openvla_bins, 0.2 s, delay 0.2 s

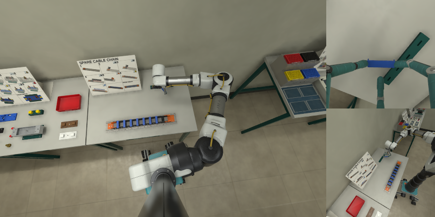R 18 -162 1145, 15 22 96, -18 -95 24, 48, tips 0 -37 199, 31 21 199, -14 8 195. Base. Camera 1095, 0 -36 -93

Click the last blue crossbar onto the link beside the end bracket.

127 168 112 128 138 149 47 128 128 128 128 128 128 128 128 128 128 128 128
